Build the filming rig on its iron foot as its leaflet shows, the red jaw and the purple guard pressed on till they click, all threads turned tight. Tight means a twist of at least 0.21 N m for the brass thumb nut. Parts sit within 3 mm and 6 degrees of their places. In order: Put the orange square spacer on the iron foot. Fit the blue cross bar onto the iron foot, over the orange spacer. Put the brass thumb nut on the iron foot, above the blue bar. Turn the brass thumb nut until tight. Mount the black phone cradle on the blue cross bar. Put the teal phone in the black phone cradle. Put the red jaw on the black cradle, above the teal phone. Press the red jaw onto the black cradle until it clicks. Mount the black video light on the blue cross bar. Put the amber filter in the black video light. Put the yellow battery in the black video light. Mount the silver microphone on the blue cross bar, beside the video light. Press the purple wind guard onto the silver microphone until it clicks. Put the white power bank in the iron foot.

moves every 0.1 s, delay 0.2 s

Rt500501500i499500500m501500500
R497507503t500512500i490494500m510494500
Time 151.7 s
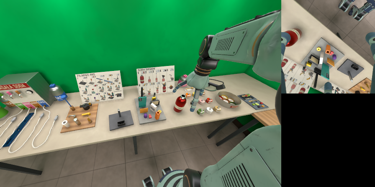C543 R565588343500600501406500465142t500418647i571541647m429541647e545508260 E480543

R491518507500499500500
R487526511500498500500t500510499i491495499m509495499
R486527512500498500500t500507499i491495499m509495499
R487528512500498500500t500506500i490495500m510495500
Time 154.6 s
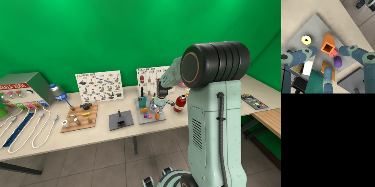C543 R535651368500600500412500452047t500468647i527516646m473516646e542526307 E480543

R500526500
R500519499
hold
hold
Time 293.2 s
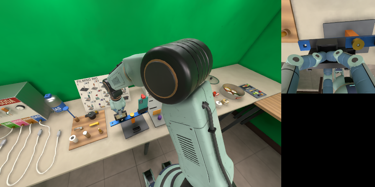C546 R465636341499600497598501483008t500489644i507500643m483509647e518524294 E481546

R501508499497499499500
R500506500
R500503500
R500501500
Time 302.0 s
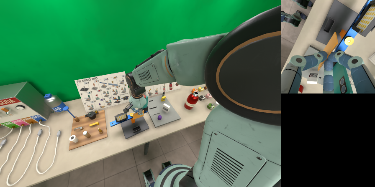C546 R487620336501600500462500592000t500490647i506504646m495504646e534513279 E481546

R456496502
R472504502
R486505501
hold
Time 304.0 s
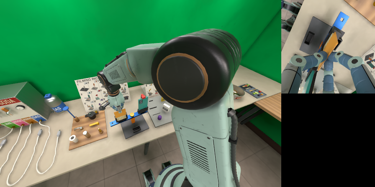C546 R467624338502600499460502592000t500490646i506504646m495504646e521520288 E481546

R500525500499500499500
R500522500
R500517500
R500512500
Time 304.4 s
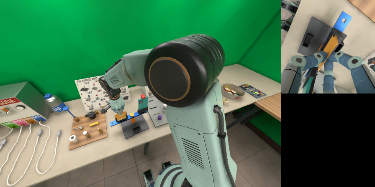C546 R467632338503600498460503592000t500490646i506504646m495504646e519522291 E481546

R500510500500500499500
R500508500
hold
hold
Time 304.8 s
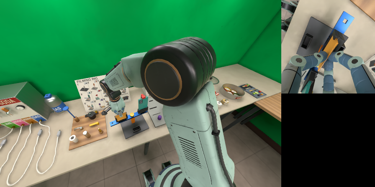C546 R466634338504600498460503592000t500490646i506504646m495504646e517523292 E481546

hold
Rt500505497i494496496m507496496
Rt500499500i499500500m501500500
Rt500498500i502501500m498501500
Rt500496500i503502500m496502500
Ri503502500
Ri503502500m497501500
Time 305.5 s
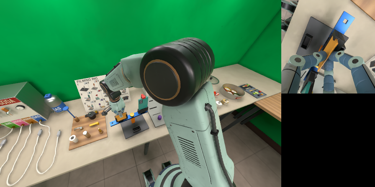C546 R467635338504600498460503592005t500487646i508505646m493506646e517523292 E481546

Ri503501500
hold
hold
hold
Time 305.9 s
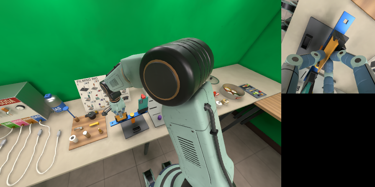C546 R467635338504600498460503592010t500485646i511507646m491507646e517523292 E481546

R500491500
R500483500
R501485497500500501500m498501500
R502491495501499502500i501501500m497501500
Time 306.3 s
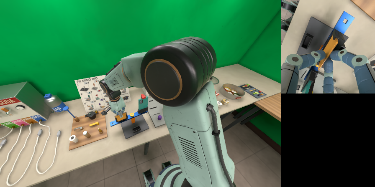C546 R467632338504600498460503592010t500485646i511507646m490507646e518522291 E481546

R503497494502499503500i502501501
R503502494
R501504497501499501500
R500506499
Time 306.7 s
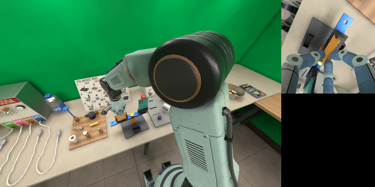C546 R468630335500600500459500591013t500485646i513508646m488508646e521520288 E481546

R500507500
R500507500
Rm499500501
hold
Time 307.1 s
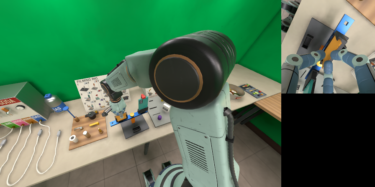C546 R467632336500600501459499591011t500485646i511506645m488507645e521520288 E481546

Ri503502502m498501502
hold
Ri503503503
Rm497502503
R500503499499500500500i504503503
R500498499m496502503
R500493500m496502502
R500493500
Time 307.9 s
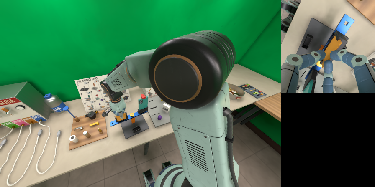C546 R468631335500600500459500591012t500485646i512507646m488507647e521520288 E481546

Ri499499499m501500499
Rm502499499
Rm502499499
hold
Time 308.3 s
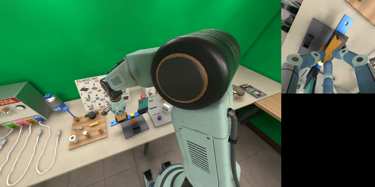C546 R468629335500600500459500591014t500485646i514508647m487508647e522519287 E481546

hold
R501487504t500488500i510505499m490506499
R503476512t500480500i517510499m483510499
R510485530i515509500m484509500
R515502548
R517511557
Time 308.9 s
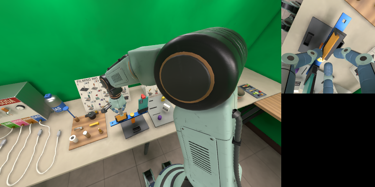C546 R469623339500600500459500591040t500471646i524514646m476514646e523519288 E481546

R517512558
R518512558
R519512558501499500500
R519512558
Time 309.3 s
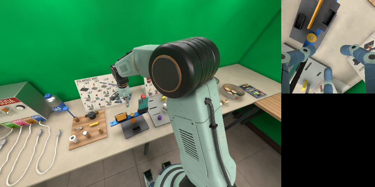C546 R476627363500600499459501591053t500465646i530517647m470517647e521528302 E481546

R521513557
R528513552
R537514545
R547514534
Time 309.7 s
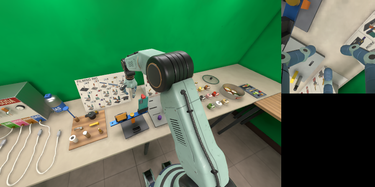C546 R485632388500600499458501591053t500465646i530517647m470518647e522542318 E481546

R554513523501499500500
R558512511
R560512502
R561511499500500500500
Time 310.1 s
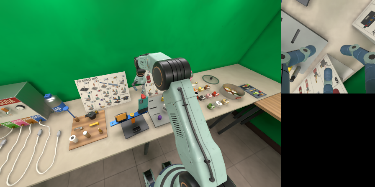C546 R509639402500600500457500590053t500465646i530517647m470518647e531546324 E481546

R561511498
R561511498
R560511498
R559513498500499499500
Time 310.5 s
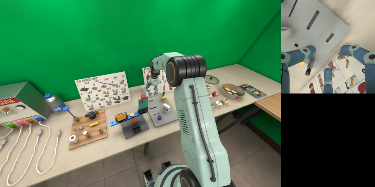C546 R532643402499600500457500590053t500465646i530517647m470518647e543543325 E481546

R553515498
R534522499
R514526499500500500500
R502517500
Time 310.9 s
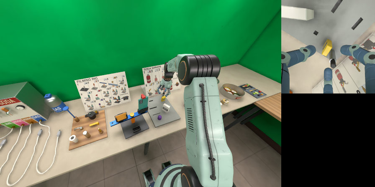C546 R557651402500600500456500590053t500465646i530517647m470518647e552545327 E481546

R500506500
hold
hold
hold
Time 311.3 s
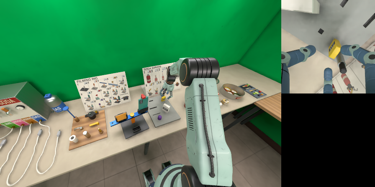C546 R558655401500600500456500590053t500465646i530517647m470518647e553547328 E481546

R499510500
R499520500500499500500
R499524500
R500520501
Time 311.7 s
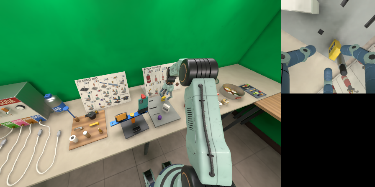C546 R557660401500600500455500590053t500465646i530517647m470518647e553549330 E481546

R500512500
R500504500
hold
Rt500504500i496497500m505497500
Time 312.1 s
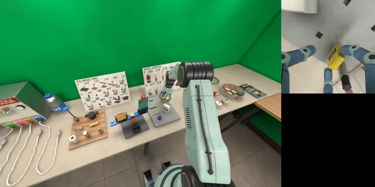C546 R557665402500600500455500589053t500465646i530517647m470518647e553552331 E481546

hold
Rt500504500i495497500
Rt500504500i495498500m505497500
Rt500504500i495498500m505497500
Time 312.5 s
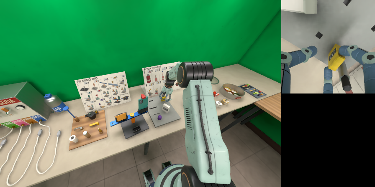C546 R557665402500600500455500589044t500469646i526515647m474515647e553552331 E481546

Rt500504501i499500500m501500500
Rt500504500
Rt500505500
Rt500505500
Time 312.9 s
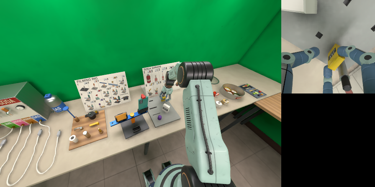C546 R557665402500600500455500589039t500474647i525514647m475514647e553552331 E481546

Rt500505500
Rt500505500
Rt500505500
Rt500505500
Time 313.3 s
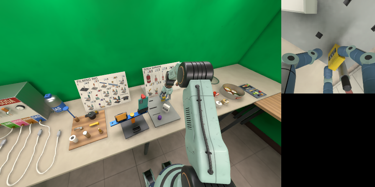C546 R557665402500600500455500589035t500481647i525514647m475515647e553552331 E481546

Rt500505500
Rt500505500
Rt500505500
Rt500505500
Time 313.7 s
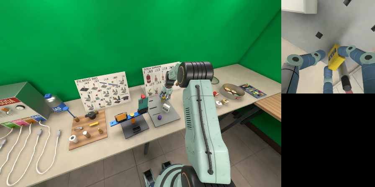C546 R557665402500600500455500589031t500487647i525514647m475515647e553552331 E481546

Rt500505500
Rt500505500
Rt500501499i497499499m503498499
Rt500503497i493496497m507496497
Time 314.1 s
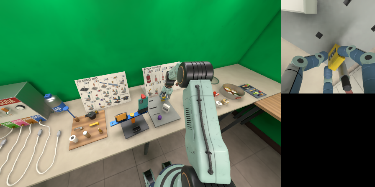C546 R557665402500600500455500589027t500494647i525514647m475515647e553552331 E481546

Rt500504497i490495496m510494496
hold
Ri491497497
hold
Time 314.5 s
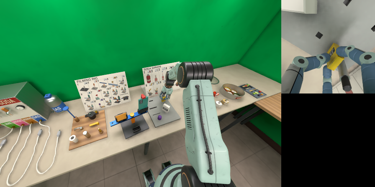C546 R557665402500600500455500589020t500498644i524511646m476510646e553552331 E481546

hold
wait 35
R500484500500496500500
R500467500500491500500
R499453500500480500500
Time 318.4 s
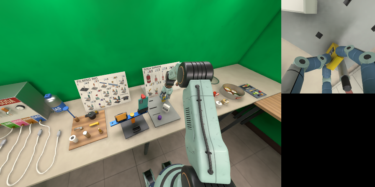C546 R557663401500600500453500588020t500498643i524511646m476510646e553551330 E481546

R496448500500468500500
R485452499500461500500
R471462496499460500500
R456475494499460500500
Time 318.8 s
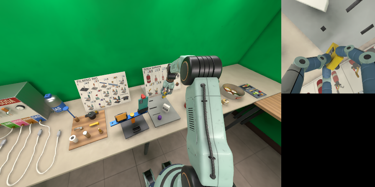C546 R556644401500600501426500567020t500498643i524511646m476510646e551541324 E481546

R446485493500461501500
R442491493500461501500
R441491492500461500500
R442492491499462500500
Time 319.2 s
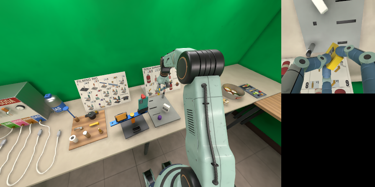C546 R536635398500600500401500514020t500498643i524511646m476510646e542537319 E481546

R442491488499462501500
R444491484500461501500
R445491478500460501500
R448491472499460501500
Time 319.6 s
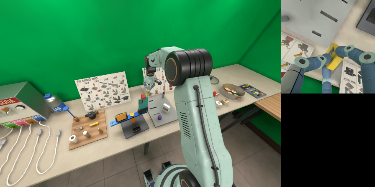C546 R508630392500600500413500450020t500498643i524511646m476510646e532536315 E481546

R452491467499461500500
R456491462500461500500
R459491459500462501500
R460491457499462501500
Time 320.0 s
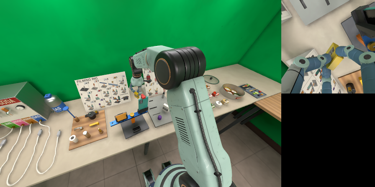C546 R487627378501600500457501410020t500498643i524511646m476510646e524531307 E481546

R461491456499462501500
R461492457499463500500
R464493460499466500500
R473500470499474501500
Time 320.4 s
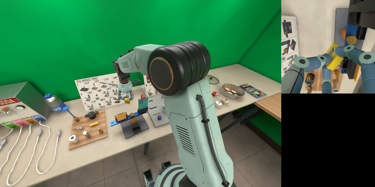C546 R470623359501600501512500401020t500498643i524511646m476510646e520526298 E481546

R483507482499484501500
R492506492499492500500
hold
hold
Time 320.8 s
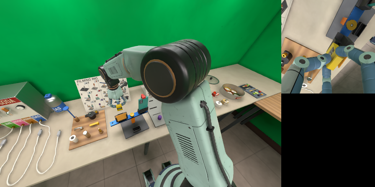C546 R461624350500600500539500408020t500498643i524511646m476510646e517525294 E481546

hold
hold
hold
hold
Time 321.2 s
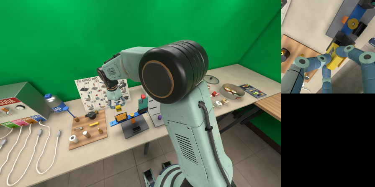C546 R461624349500600500540500408020t500498643i524511646m476510646e517525294 E481546

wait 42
R500502499
R502509496499499500500
R504516494497498500500
R504518494496499500500
R502515495497499500500
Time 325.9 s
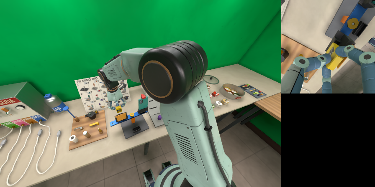C546 R462628348501600498541498409020t500498643i524511646m476510646e516526295 E481546

R501511497
R501508499
R500504500
R500501500
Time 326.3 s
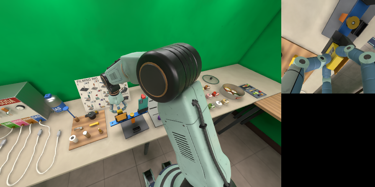C546 R463633347501600495542495409020t500498643i524511646m476510646e515527297 E481546

hold
hold
hold
R500507500499500499500
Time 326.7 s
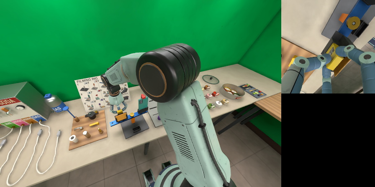C546 R463633347501600495542495409020t500498643i524511646m476510646e515527297 E481546

R500513501498500499500
R499514501
R500510500
R500505499
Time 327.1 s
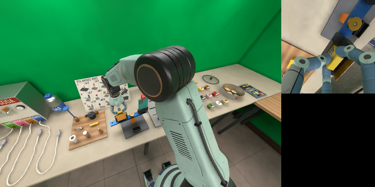C546 R463638347502600493542493409020t500498643i524511646m476510646e514529299 E481546

R500502500
hold
hold
hold
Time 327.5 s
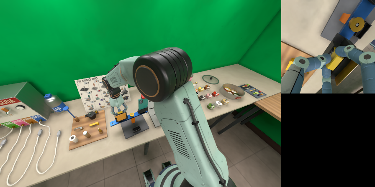C546 R463639347502600493542493409020t500498643i523510646m476510646e513530299 E481546

R500500501t500497501i493499498m508499498
R499500502t500486503i498502500m503502500
R499500503t500474503i503505500m497505500
R499500503t500474502i505506501m496506501
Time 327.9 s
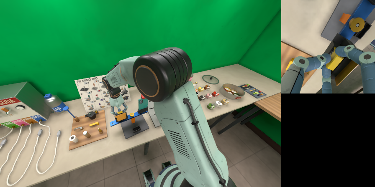C546 R462639347502600493542493409027t500489646i524511646m476511646e513530300 E481546

Rm496506500
R499500501
Rm499501500
hold
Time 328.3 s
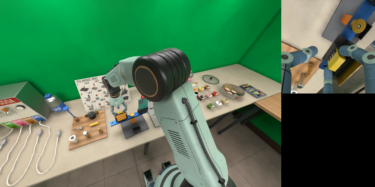C546 R462639348502600493542493409050t500468647i528516647m471517646e513531300 E481546

hold
R500485500500501500500
R502470502500504500500
R508468511500517500500
R517476523501531500500t500506500i495497500m505497500
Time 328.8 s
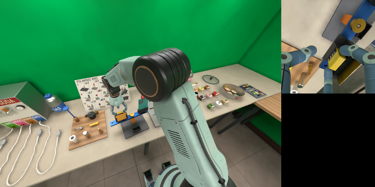C546 R462635348501600493540493409050t500467647i529516647m471517647e515528298 E481546

R526492537501537500500t500502500i498499500m501499500
R533505545501537499500t500505498i493496498m506496498
R536512549501537499500t500505500i495497500m504497500
R537513550501537499500
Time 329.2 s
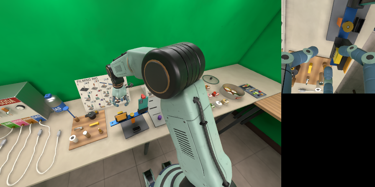C546 R472628363498600494490494401042t500471646i525514646m474515646e519529303 E481546

R538513549502537499500t500503501i497498501m502499501
R538513547502537499500t500503500i497498500m504498500
R542513544501538499500t500503499i496498499m504498499
R545513541501539499500t500502500i499499500m502499500
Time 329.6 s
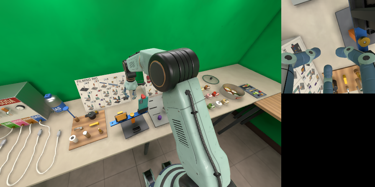C546 R487633382497600497444495417033t500476647i521512647m478513647e524537314 E481546

R550513535502539498500t500503499i496498499m503498499
R553512529501539498500t500499500i500501500m499500500
R555512524501538498500t500499500i501501500m500500501
R558513520501538498500
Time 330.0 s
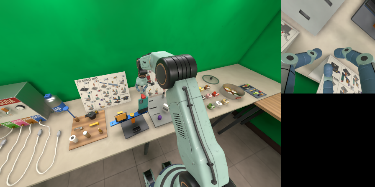C546 R510639400497600499405497469025t500479646i517510646m481511646e532544323 E481546

R559512518500537498500
R559512516500537499500
R557512516500536499500
R555511515500534498500
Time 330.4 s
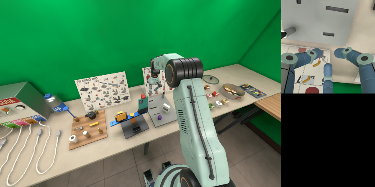C546 R535644409498600500403498525028t500478646i519511646m481511647e543549329 E481546

R545510513500528498500
R533507509500521499500
R517503505500512500500
hold
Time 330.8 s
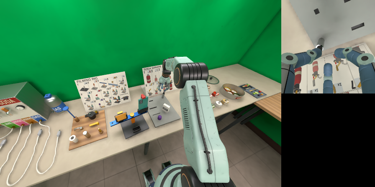C546 R555649415500600500422500563028t500478646i519511646m481511647e552556334 E481546

R499500500
hold
hold
R500500500
